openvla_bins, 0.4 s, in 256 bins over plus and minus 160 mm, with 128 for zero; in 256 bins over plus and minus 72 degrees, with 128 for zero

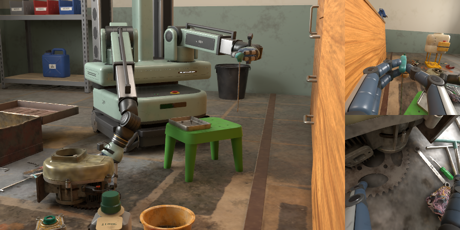R -272 238 1542, -48 88 -6, -71 -34 62, 126, tips 0 -84 141, 12 102 130, -12 102 130. L 270 -230 1632, -38 19 -91, -93 -8 37, 5, tips 0 13 145, 12 -10 145, -12 -8 146. Camera 585, 0 -98 -21

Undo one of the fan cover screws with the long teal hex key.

127 114 124 128 128 128 255 128 128 128 128 128 128 128 128 128 128 128 128 128 128 128 0 128 128 128 128 128 128 128 128 128
